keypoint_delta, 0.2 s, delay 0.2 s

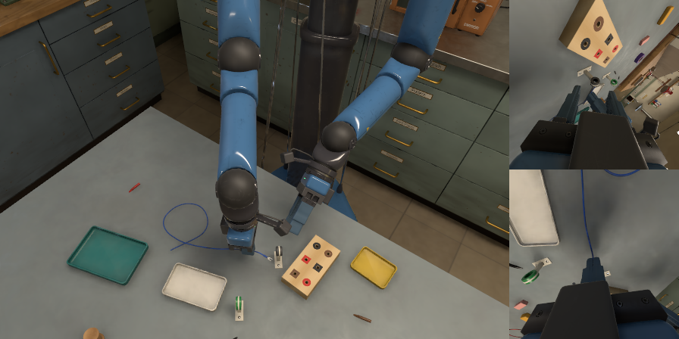R -16 774 414, 8 100 -1, 17 0 99, 0. L 86 740 456, -46 62 -63, 1 -71 -70, 50. Base. Camera 826, 0 77 64, 100 0 0

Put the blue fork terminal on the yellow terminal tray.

R499498499508500509498500500 B500500500
